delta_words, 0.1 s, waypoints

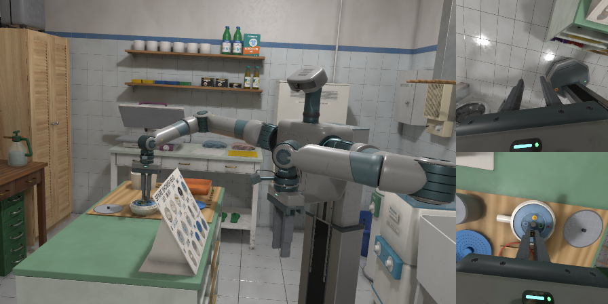R -361 565 1776, 0 100 -5, -100 0 7, 10. L 167 439 989, 0 100 0, -29 0 96, 44. Base. Camera 640, 1 18 98, 100 -5 0

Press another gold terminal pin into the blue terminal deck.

R down 3 close 10 L right 0 tipaway 0 B500500500
